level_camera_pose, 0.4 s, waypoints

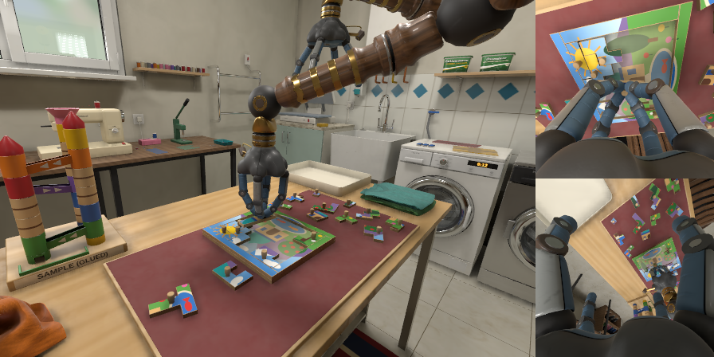R 184 -52 905, 0 100 0, -54 0 -84, 195, tips 0 -110 179, 109 0 179, 0 109 179, -109 0 179. L -8 297 649, 0 100 0, 19 0 98, 7, tips 0 13 178, 13 0 179, 0 -14 179, -14 0 178. Camera 388, 1 30 95, 100 -3 0
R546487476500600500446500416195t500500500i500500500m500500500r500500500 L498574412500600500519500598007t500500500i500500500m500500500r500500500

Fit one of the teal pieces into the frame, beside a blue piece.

L501579415500600500502500600000t500491495i486500492m501515491r513500493
